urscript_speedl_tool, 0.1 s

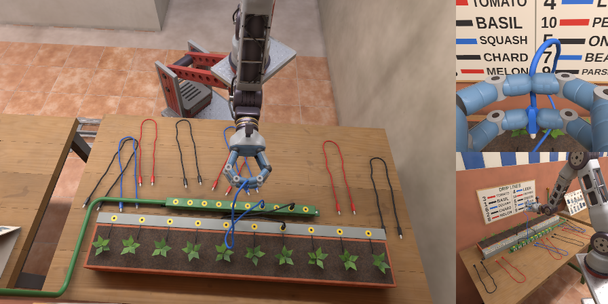R 54 613 247, -2 14 -99, -100 -1 2, 0, tips 19 -6 129, 18 5 130, -18 11 129, -18 -11 129. Base. Camera 939, 1 87 49, 100 -1 0

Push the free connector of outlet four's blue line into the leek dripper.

speedl(in_tool([-0.244, 0.107, 0.100, -0.09, 0.48, 0.04]), a=5)
rq_move(255)
set_thumb([0.000, 0.000, 0.000])
set_index([0.000, 0.000, 0.000])
set_middle([0.000, 0.000, 0.000])
set_ring([0.000, 0.000, 0.000])
set_base([0.000, 0.000, 0.00])
